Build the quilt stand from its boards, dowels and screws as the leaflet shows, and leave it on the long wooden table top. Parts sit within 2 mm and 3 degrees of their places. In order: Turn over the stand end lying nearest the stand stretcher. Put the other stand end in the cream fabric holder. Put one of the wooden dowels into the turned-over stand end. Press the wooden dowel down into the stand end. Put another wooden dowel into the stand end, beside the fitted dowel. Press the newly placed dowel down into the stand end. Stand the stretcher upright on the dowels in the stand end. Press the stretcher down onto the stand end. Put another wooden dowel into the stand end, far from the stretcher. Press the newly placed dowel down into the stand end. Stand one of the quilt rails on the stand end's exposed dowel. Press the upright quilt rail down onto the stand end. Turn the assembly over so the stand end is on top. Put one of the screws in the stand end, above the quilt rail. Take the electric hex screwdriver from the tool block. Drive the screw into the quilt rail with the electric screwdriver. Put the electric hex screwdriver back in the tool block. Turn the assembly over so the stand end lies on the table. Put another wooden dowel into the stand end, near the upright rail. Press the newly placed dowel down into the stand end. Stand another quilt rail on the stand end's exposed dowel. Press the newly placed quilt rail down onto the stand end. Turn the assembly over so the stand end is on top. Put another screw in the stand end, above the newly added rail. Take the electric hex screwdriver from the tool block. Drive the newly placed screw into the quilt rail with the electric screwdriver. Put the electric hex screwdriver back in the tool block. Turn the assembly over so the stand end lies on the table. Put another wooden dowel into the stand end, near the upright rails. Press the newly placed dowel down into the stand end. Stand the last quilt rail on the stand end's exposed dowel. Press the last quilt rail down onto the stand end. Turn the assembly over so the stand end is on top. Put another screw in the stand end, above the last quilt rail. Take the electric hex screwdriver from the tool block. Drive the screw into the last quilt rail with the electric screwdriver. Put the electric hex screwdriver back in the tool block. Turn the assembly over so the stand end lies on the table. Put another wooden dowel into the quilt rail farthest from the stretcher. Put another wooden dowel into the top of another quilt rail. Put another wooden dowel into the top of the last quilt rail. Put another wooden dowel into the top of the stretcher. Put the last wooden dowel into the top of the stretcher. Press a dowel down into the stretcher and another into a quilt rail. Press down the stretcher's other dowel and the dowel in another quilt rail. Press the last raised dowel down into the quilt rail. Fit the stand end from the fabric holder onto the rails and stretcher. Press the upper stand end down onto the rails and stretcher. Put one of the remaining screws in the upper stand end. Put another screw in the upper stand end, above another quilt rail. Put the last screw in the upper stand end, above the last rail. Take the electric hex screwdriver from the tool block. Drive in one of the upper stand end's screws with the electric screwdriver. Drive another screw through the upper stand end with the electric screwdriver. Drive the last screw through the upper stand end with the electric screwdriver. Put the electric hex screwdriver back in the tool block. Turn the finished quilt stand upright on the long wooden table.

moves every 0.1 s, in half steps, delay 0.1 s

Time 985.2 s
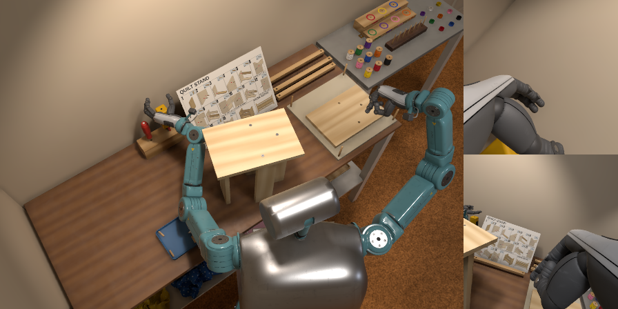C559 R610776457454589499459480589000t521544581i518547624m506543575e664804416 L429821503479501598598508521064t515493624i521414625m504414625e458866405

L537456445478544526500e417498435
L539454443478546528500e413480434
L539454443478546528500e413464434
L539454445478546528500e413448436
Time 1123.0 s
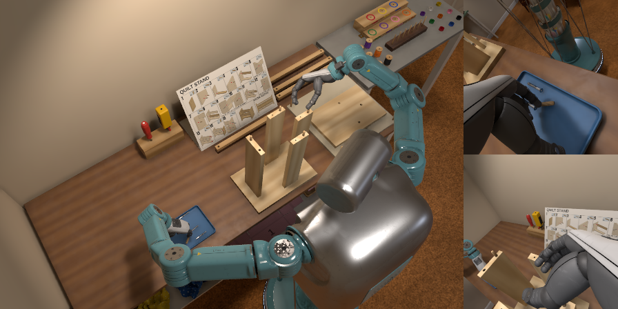C559 R559785472462558428426527561038t515520624i521574625m504573625e653796483 L445885389480598494406479472048t515497624i515410626m506457574e462796337

L482498494
L494492499
L500482502
L502474500
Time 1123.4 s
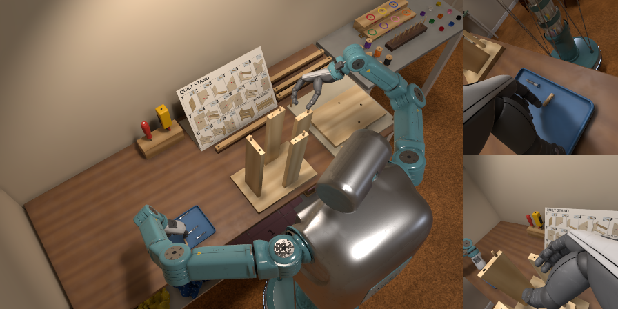C559 R559785472462558428426527561038t515520624i521574625m504573625e653796483 L443884388480598494406479472048t515497624i515410626m506457574e462796337

L502466500
L504462500
L504472502
hold
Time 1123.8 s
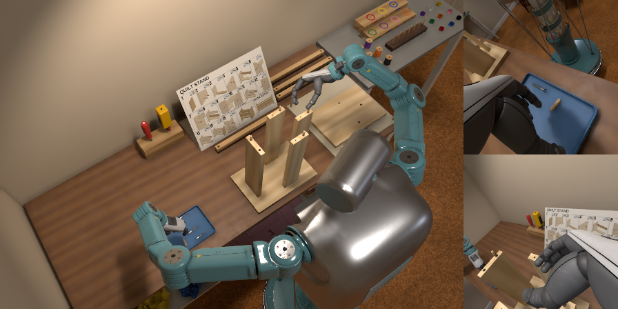C559 R559785472462558428426527561038t515520624i521574625m504573625e653796483 L444876388480598494406479472048t515497624i515410626m506457574e462793334

hold
hold
L510512499503492492500t500498498i500503495
L520524498505486484500t500493492i500509486
L526534498508480479500t501488483i501511483
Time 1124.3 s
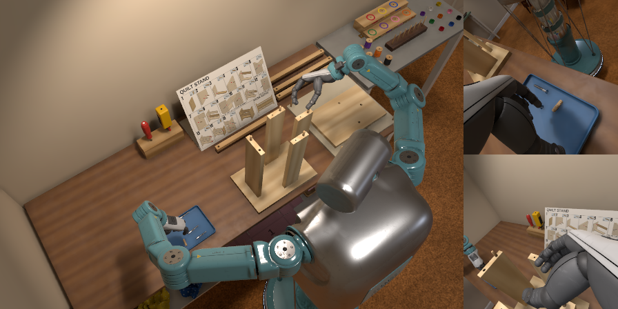C559 R559785472462558428426527561038t515520624i521574625m504573625e653796483 L445878388484599494407483468045t515495623i515413623m506457574e462794334

L530536499510478477500i501509487
L526530498508482481500t500491490i501509495
L516520499505488488500t500491497i501510499
L508510501504494494500t501490499i502512500
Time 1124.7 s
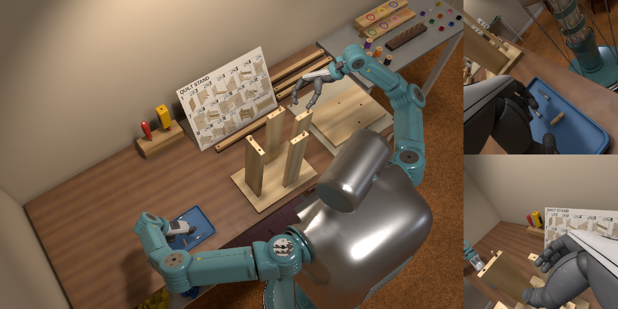C559 R559785472462558428426527561038t515520624i521574625m504573625e653796483 L452885388499600499411499455023t516480607i517429608m506457574e463799333

Lt502490500i501505500
Li501505500
Li500503500
Lt499501499i500503499
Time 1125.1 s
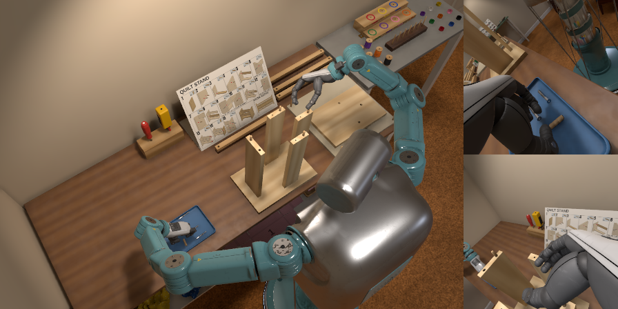C559 R559785472462558428426527561038t515520624i521574625m504573625e653796483 L452886388500600500411500454010t518471607i518436608m506457574e463799332

Lt500495496i502511495m500500498
Lt500499500i500501500m500500501
Lt500497499i500503499m500499500
Lt500500501i499495502m500500501
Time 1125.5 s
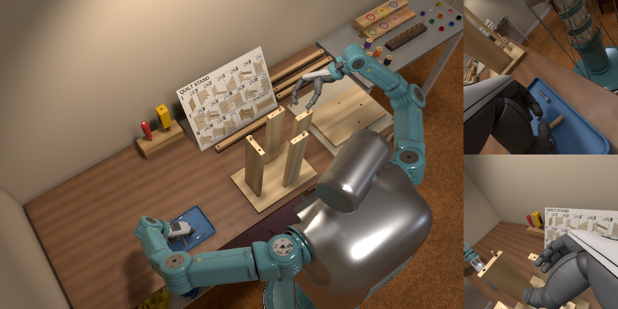C559 R559785472462558428426527561038t515520624i521574625m504573625e653796483 L452885388500600500411500454004t518468606i519442606m506457574e463799332

hold
hold
hold
L500516500500502500500
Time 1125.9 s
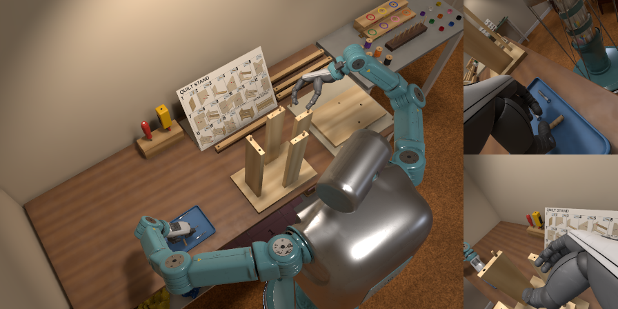C559 R559785472462558428426527561038t515520624i521574625m504573625e653796483 L452885388500600500411500454006t518468606i518438607m506456574e463799332

L500530500500504498500
L500536502500506498500
L500532502
L500522500
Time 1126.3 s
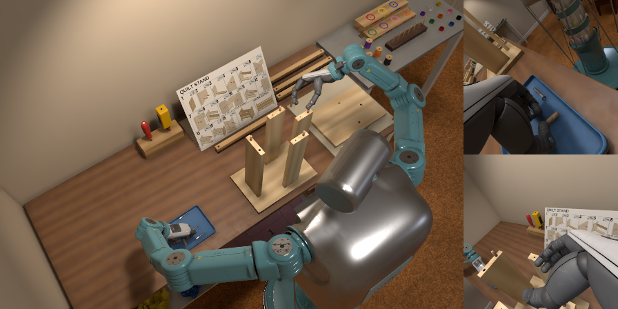C559 R559785472462558428426527561038t515520624i521574625m504573625e653796483 L452891389501600500410501456006t518468606i518438607m506457574e463803336

L500514500
L500506500
hold
hold
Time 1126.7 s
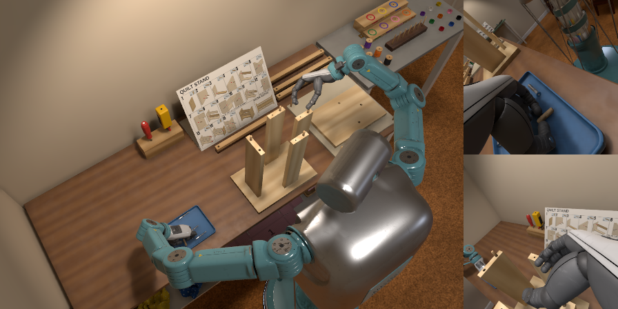C559 R559785472462558428426527561038t515520624i521574625m504573625e653796483 L452894389501600501410501457006t518468606i518438607m506457574e463804337

Lt500495501i500504501
hold
Lt500496500i500504500
Li501505500
Li501505500
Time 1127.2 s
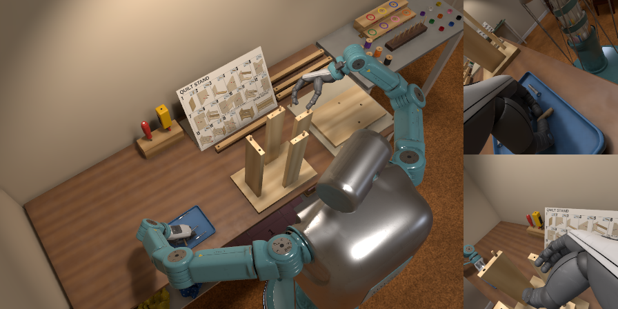C559 R559785472462558428426527561038t515520624i521574625m504573625e653796483 L452894389501600501410501457000t518463606i518442608m506457574e463804337

Lt500499500
Lt500501499i500500499
Lt500499498i500501498m500500497
hold
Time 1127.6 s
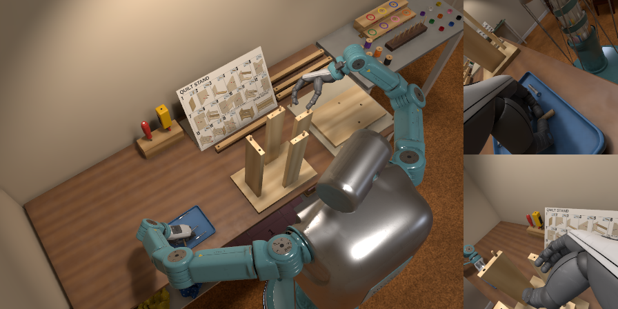C559 R559785472462558428426527561038t515520624i521574625m504573625e653796483 L452894388501600500410501456000t518464606i519444607m506457573e463804337

Lt500497499i500503500m500500497
Li500503500m500500497
Lm500500497
Lt501497499m500500497
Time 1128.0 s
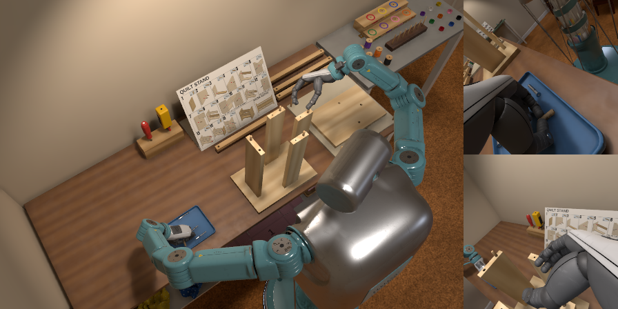C559 R559785472462558428426527561038t515520624i521574625m504573625e653796483 L452894388501600500410501457000t518463606i519445608m506456569e463804337

Lt501496498i501504498m500500497
L500498500t501492496i501507496
L500494500t501489494i502510494m500500497
L500488500
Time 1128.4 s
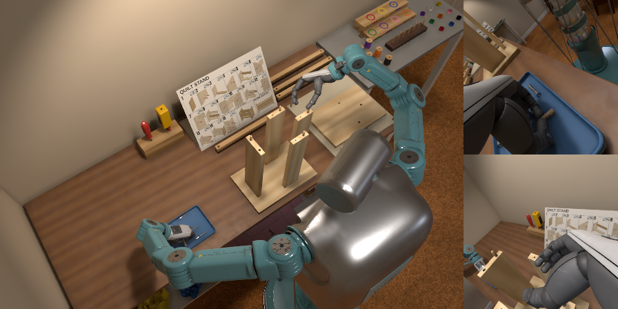C559 R559785472462558428426527561038t515520624i521574625m504573625e653796483 L452893388501600500410501457000t518462605i519446607m506456566e463804337

L500482500t501490495m500499498
L500478500m500499498
L500478500
L500476500i501511494
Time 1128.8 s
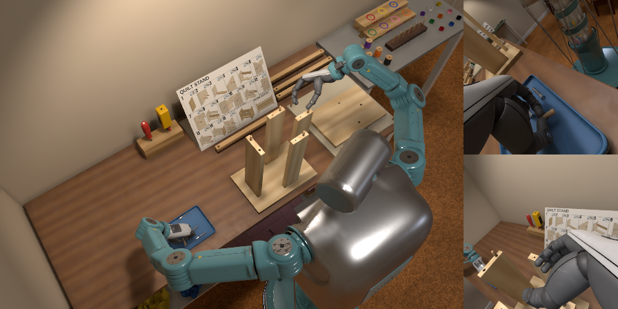C559 R559785472462558428426527561038t515520624i521574625m504573625e653796483 L452889388501600500410501457000t518462605i520445608m506455563e463801335

L500476500
L500484500
hold
hold
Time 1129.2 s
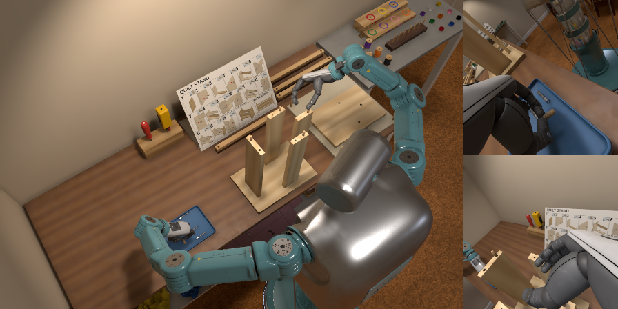C559 R559785472462558428426527561038t515520624i521574625m504573625e653796483 L452886388501600500410501457000t518462606i520446608m506455563e463800333

hold
L513484507506504501500
L527468516514508501500
L540448526522512502500
R500500500 L549434532528516500500
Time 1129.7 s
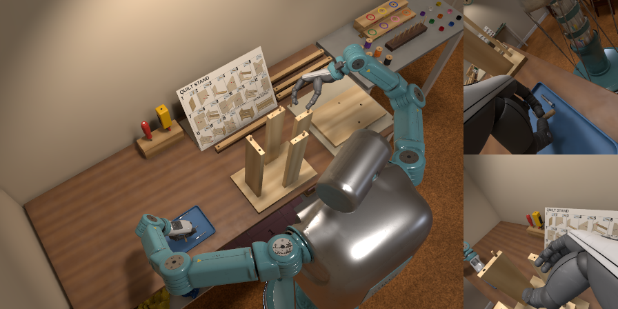C559 R559785472462558428426527561038t515520624i521574625m504573625e653796483 L457880392500600509408503461000t518462606i520446608m506455563e463797328

L557424537532518501500
L561420539536520501500
L565418540536520501500
L565416540536520501500
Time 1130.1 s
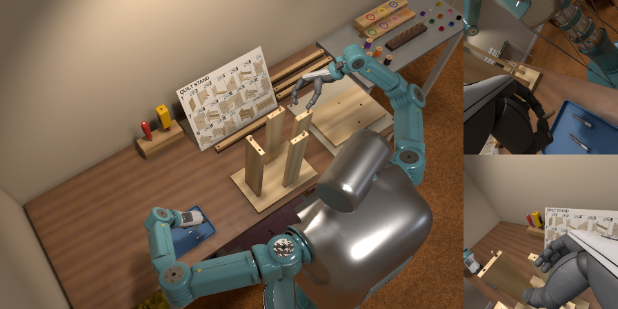C559 R559785472462558428426527561038t515520624i521574625m504573625e653796483 L468865399501595530404509474000t518462606i520446608m506455563e464793320

L565418540536520499500
L563418541538520499500
L563418541538520501500
L563418541536520501500
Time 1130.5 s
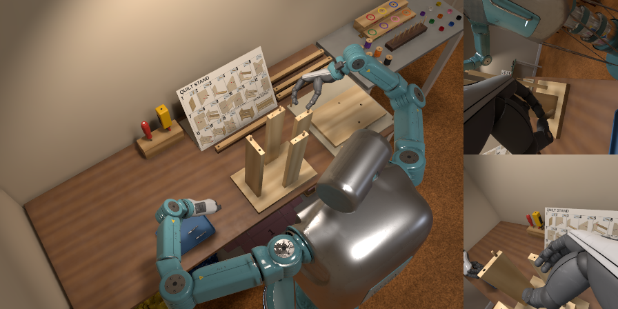C559 R559785472462558428426527561038t515520624i521574625m504573625e653796483 L481847409506584554401513491000t518462606i520446608m506455563e465791317

L563420541536520501500t502490495i501511492
L563420543536520501500e495488514
L563420543536520501500e494490522
L563420543536520499500e492490523
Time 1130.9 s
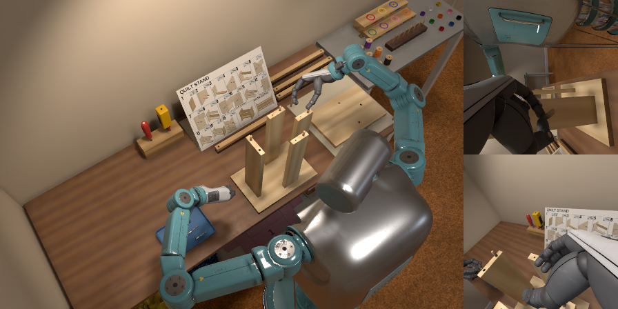C559 R558785472462558428426527561038t515520624i521574625m504573625e653796483 L495829418514568572401511509000t519462606i520446608m506455563e464789319

L563422541538520499500
L561420543538520501500
L560418545538520501500
L563420543536520501500
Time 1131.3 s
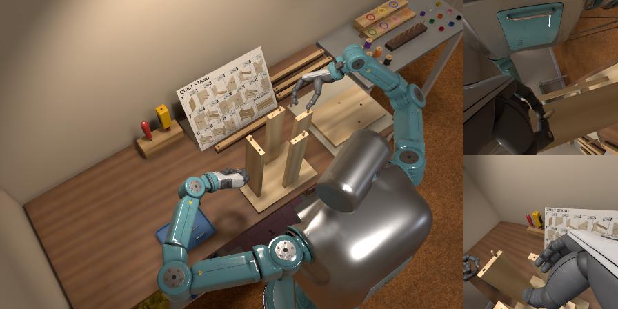C559 R558785472462558428426527561038t515520624i521574625m504573625e653796483 L508811428525547585403506525000t519462606i521446608m506455563e462787327

L563422543536520501500
L559428543536518501500
L543456534528514500500
L528488520518508500500
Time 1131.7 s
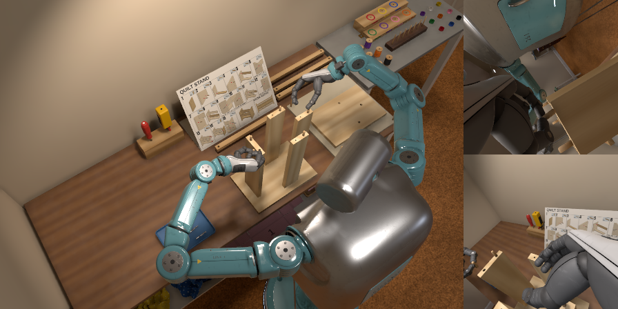C559 R559785472462558428426527561038t515520624i521574625m504573625e653796483 L522795438537524590408496539000t519462606i521446608m506455563e461787338

L513512509508504501500
L504522502
hold
hold
